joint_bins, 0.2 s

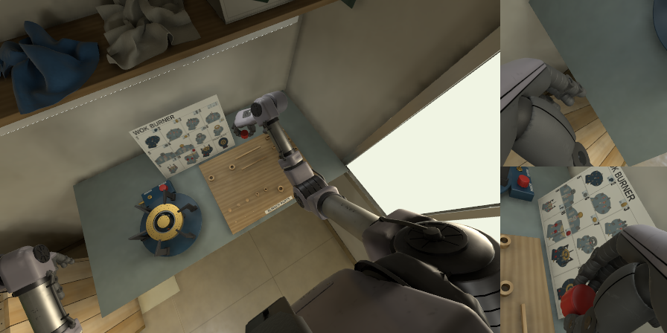R joints 26 6 86 34 -87 -46, 581 -232 251, 0 0 -100, 64 77 0, 28, tips 15 25 124, 22 67 125, 5 68 125, -12 43 55, -28 40 51. L joints 12 37 99 23 -105 0, 411 523 292, -54 21 -82, -84 -13 52, 96, tips 15 12 123, 26 -105 124, 5 -106 125, -16 -106 122, -40 -102 103. Torso joints 786. Base. Camera 208 -30 943, 31 -19 -93, -53 -85 0

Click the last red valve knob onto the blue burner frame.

128 128 128 128 128 128 33 128 128 128 128 128 128 128 128 128 128 128 128 128 128 128 128 127 128 128 128 128 255 128 128 128 128 128 128 128 128 128 128 128 128 128 128 128 128 135 161 140
